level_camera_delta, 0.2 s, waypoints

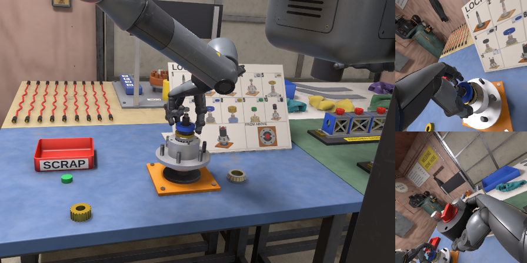R 378 159 1031, -95 26 -15, -16 0 99, 76, tips 9 1 123, 28 93 125, 6 95 125, -17 96 121. L -2 340 930, 0 100 0, 76 0 -65, 67, tips 17 -5 124, 27 -88 125, 6 -89 125, -13 -40 67. Base. Camera 505, 3 36 93, 100 -8 0

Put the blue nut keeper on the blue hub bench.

R500498499500500500485t509542495i498476500m500486499r501495500 L498499499500500500490t500495500i499505500m500505500r500500500 B500500500
